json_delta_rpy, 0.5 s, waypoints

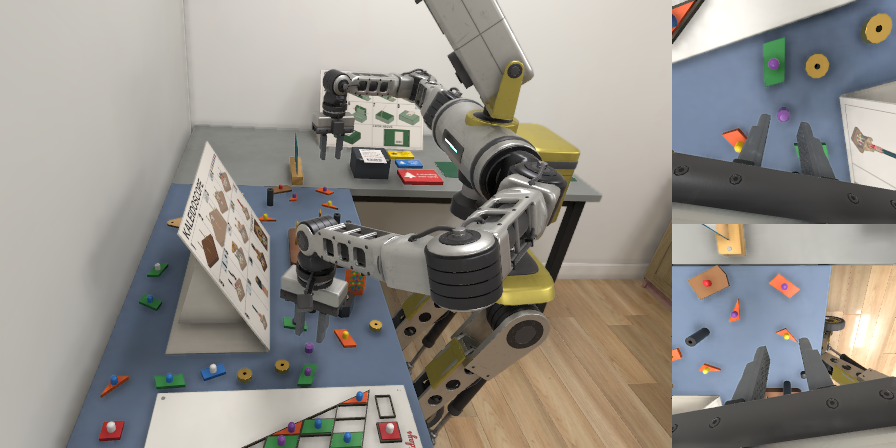R 301 -414 152, 0 0 -100, -97 -23 0, 35. L 399 216 49, 1 1 -100, 87 -49 0, 32. Base. Camera 489 899 675, -15 -86 -49, -99 12 9

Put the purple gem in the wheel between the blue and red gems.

{"right": {"position": {"x": 0.0, "y": 0.0, "z": -0.3}, "rotation": {"roll": -0.1, "pitch": 0.0, "yaw": -0.1}}, "left": {"position": {"x": 0.6, "y": 0.8, "z": -32.0}, "rotation": {"roll": 0.0, "pitch": 0.1, "yaw": -0.5}}, "base": {"forward": -0.1, "left": 0.0, "turn_left": 0.0}}
